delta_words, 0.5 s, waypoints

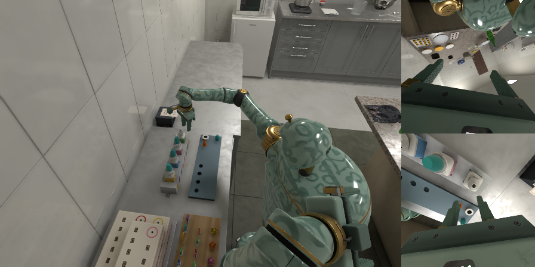R -78 862 957, -1 100 0, -57 0 82, 41. L 281 410 188, 81 48 34, -4 -54 84, 110. Base. Camera 1846, 0 69 72, 100 0 0

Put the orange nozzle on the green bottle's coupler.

R right 102 down 85 near 3 ccw 17 close 1 L right 0
